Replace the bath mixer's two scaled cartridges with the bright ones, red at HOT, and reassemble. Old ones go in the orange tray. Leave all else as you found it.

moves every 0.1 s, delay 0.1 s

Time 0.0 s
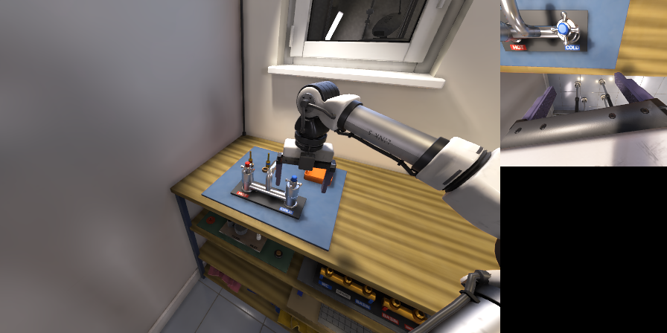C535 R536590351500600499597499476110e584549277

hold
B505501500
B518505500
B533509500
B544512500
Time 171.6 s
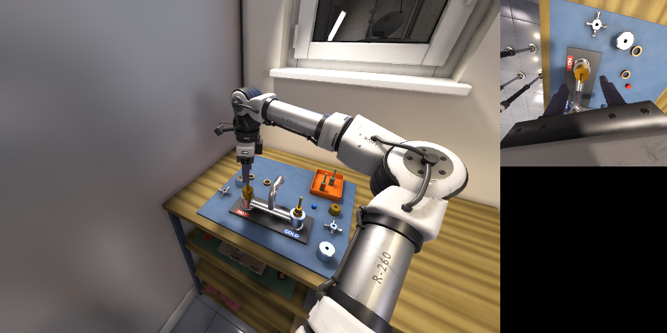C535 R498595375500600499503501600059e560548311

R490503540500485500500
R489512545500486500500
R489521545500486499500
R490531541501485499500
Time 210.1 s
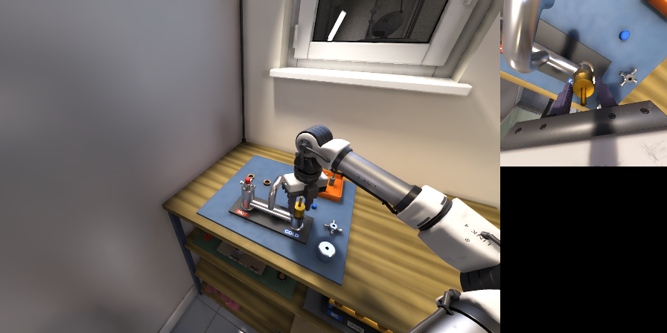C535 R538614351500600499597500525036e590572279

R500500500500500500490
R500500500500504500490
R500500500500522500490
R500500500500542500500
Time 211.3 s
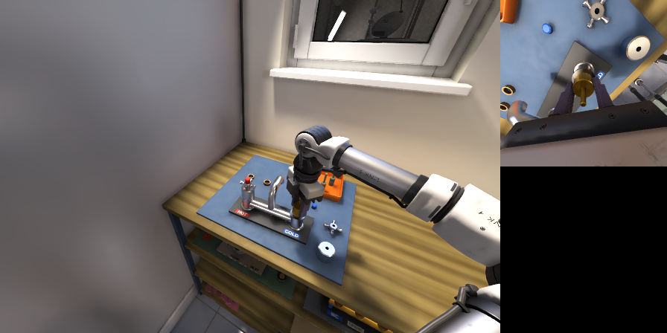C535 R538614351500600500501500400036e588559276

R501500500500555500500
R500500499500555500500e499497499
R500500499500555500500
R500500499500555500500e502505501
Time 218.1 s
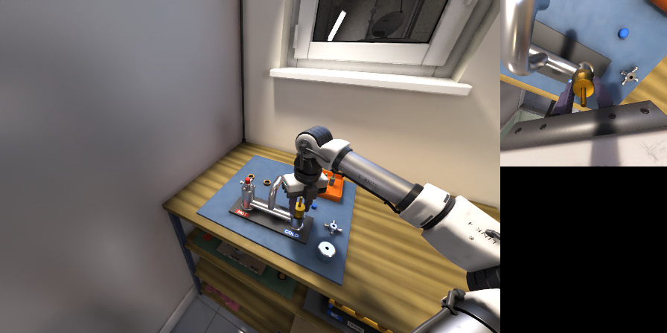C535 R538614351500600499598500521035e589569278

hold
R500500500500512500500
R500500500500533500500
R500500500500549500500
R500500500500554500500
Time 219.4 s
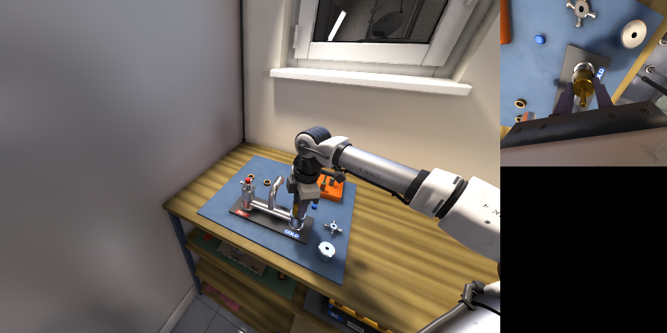C535 R538614351500600499488499401035e587556276

R501500499500554500500e501503500
R501500499500555500500
R501500499500555500500e501501499
R501500499500555500500e501502499
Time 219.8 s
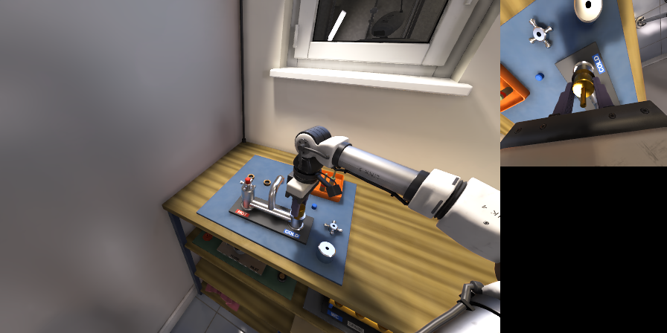C535 R538615351500600499415500448035e587556276

R501500499500554500500
R500500499500554500500e501502499
R500500499500555500500
R500500498500555500500e502505500
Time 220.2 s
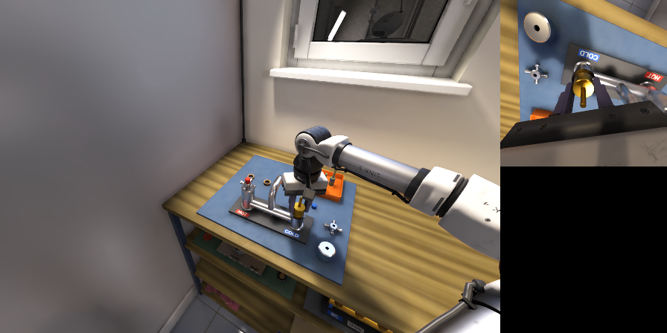C535 R538614351500600499403501524035e586555275

R500500498500555500500e502504499
R500500499500554500500
R499500499500554500500e501501499
R499500499500555500500e501502499
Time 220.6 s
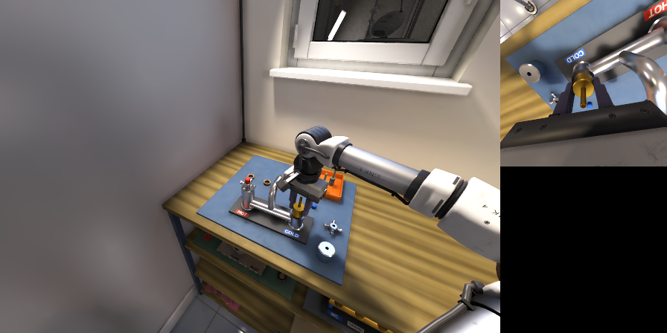C535 R538615351500600499441501581035e586555276

R499500499500555500500e500500500
R499500499500554500500e501501499
R499500499500554500500
R499500500500554500500e496488498
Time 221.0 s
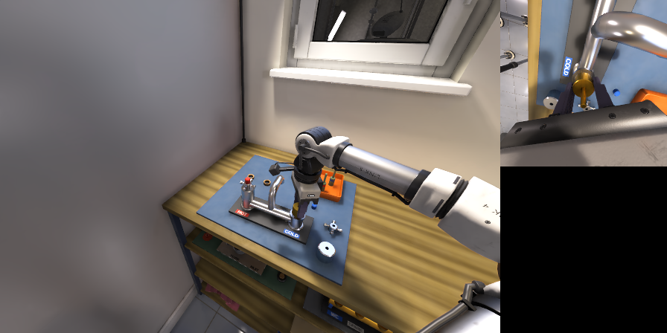C535 R538615351500600499516501599035e586554275

R499500500500543500500
R499500500500522500500
hold
hold
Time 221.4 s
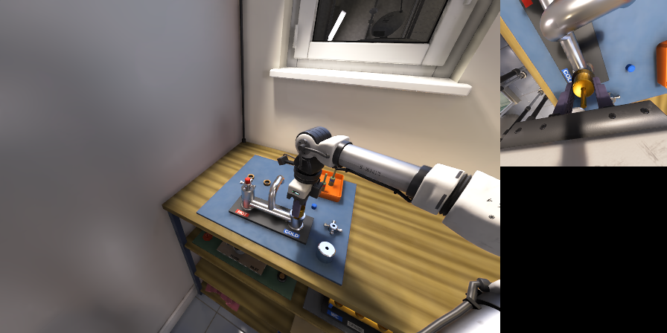C535 R538615351500600499561501579035e585551275

R499500500500499500512
hold
hold
hold
hold
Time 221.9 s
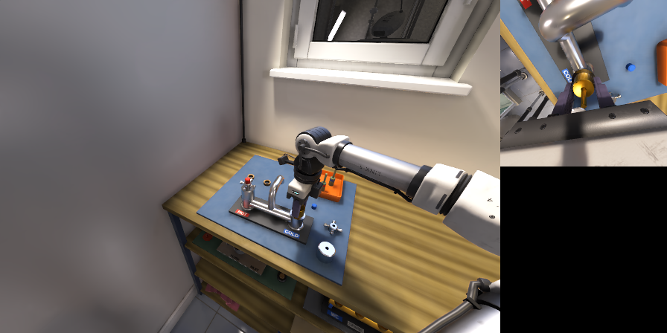C535 R538615351500600499561501579047e585551275

hold
R500500500500496500500
R500500500500478500500
R500500500500459500500
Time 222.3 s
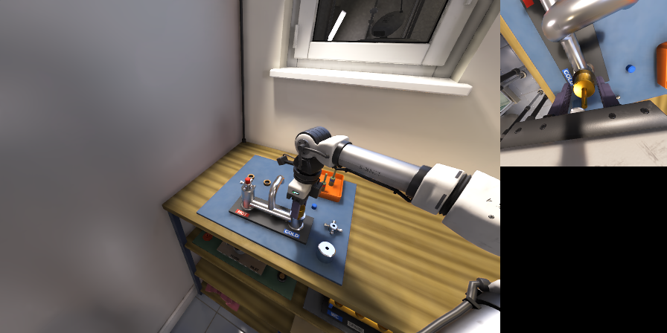C535 R538615351500600499550501586047e586552275

R501500500500449500500
R500500500500447500500
R500500500500446500500e505519504
R500500500500446500500
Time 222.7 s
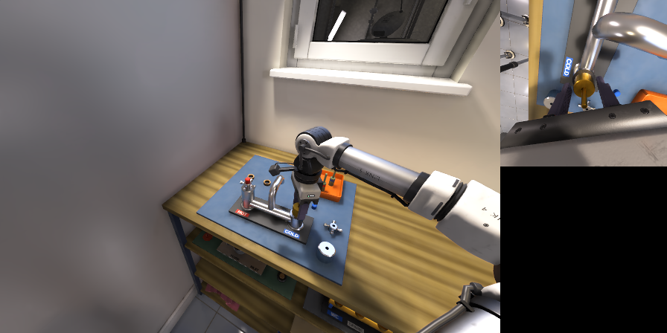C535 R538615351500600499477501597047e588559276

R500500500500446500500
R500500500500446500500
R500500500500446500500
R500501500500447500500
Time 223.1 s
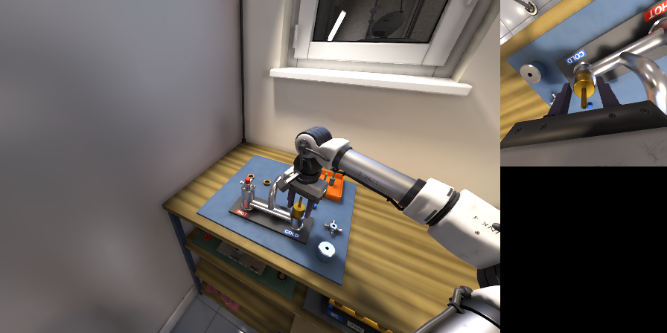C535 R538615351500600499410501543047e589566278

R501500500500447500500e502516504
R500500500500446500500
R500500500500446500500e500500500
R500500500500446500500e500495498
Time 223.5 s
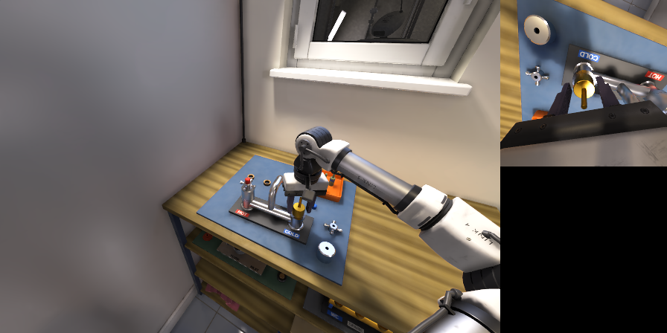C535 R538615351501600499405500467047e589570279

R500500500500447500500
R500501500500447500500e501500498
R500500500500446500500e500496498
R500499500500446500500
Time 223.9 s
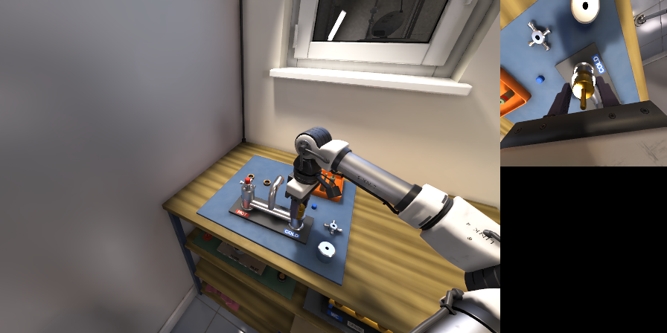C535 R538615351501600499447500415047e589569278

R500500500500446501500
R500501501500446501500e500496498
R500500500500446500500
R500499500500447499500
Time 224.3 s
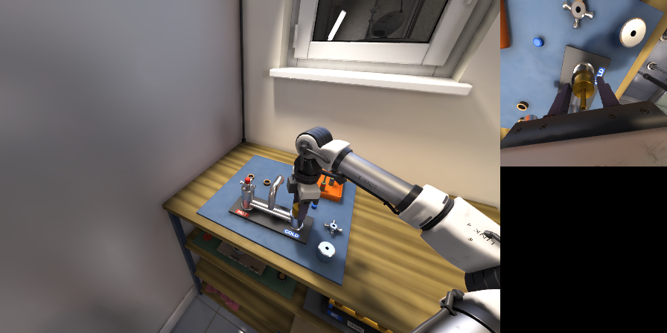C535 R538615351500600499532499405047e590569279

R500501500500447500500e501504500
R500500500500446500500e500493497
R500499499500446500500
R500500500500446500500
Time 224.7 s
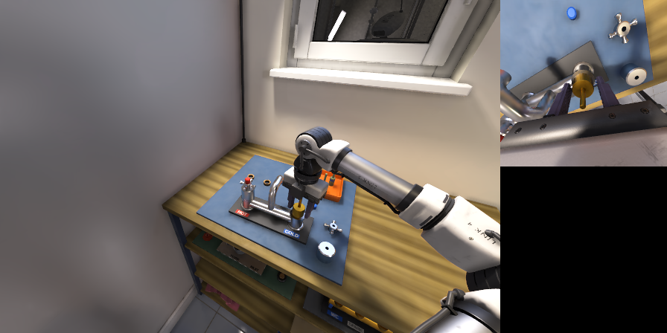C535 R538615351500600499590499456047e590570279

R500501501500446500500e500500500
R500500500500450500500e499491498
R500499499500468500500
hold
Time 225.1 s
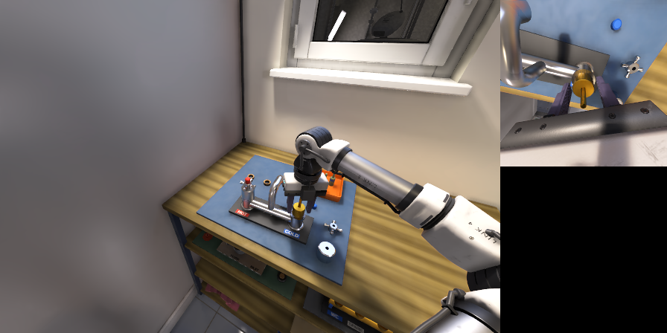C535 R538615351500600499599500511047e589569278

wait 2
R500500500500500500460
R500500501500500500460
R500500501500500500460
hold
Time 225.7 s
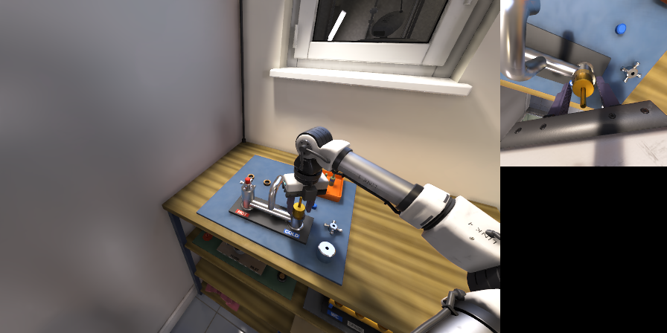C535 R538615351500600499599500512036e589569278

R500500500500500500464
hold
R500500500500504500500
R500500500500523500500
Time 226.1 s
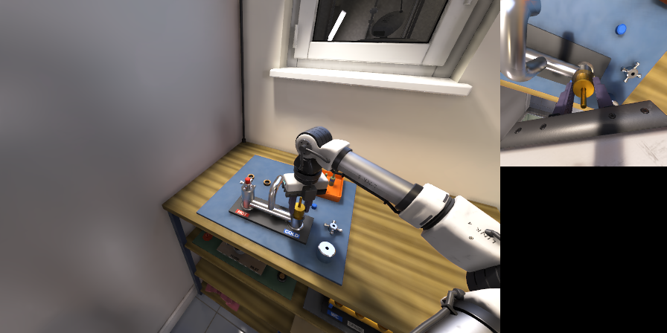C535 R538615351500600499599500512036e589569278

R501500500500543500500
R501500500500554500500
R501500500500556500500
R500500500500556500500
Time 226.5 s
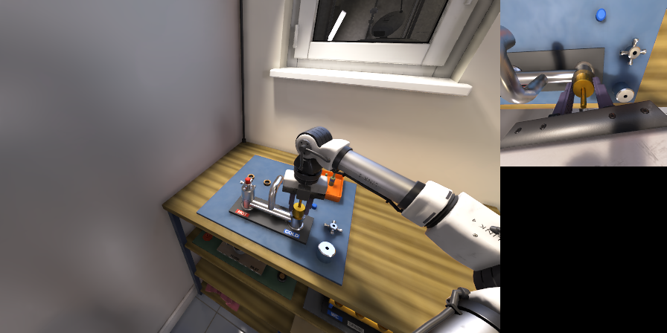C535 R538615351500600499588500452036e589564277

R500500500500556500500
R501500500500556500500
R501500500500556500500e494479496
R501500500500556500500e497489498
